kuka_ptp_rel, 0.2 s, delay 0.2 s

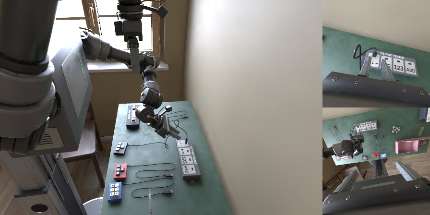R joints 152 9 -99 118 -54 53 -149, 315 -32 1372, 0 0 -100, 0 -100 0, 110. L joints 63 23 -106 113 -47 -81 -30, 500 105 918, 75 -7 -66, -8 -100 1, 28. Torso joints 866. Camera 305 -590 1597, 13 80 -58, 99 -16 0

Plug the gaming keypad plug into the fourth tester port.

R: PTP_REL {A1 -0.20, A2 0.13, A3 -0.24, A4 0.07, A5 0.00, A6 -0.20, A7 -0.24}
L: PTP_REL {A1 -7.10, A2 -2.54, A3 8.03, A4 0.76, A5 6.02, A6 -3.32, A7 2.39}
SET_torso({t1 0.9})
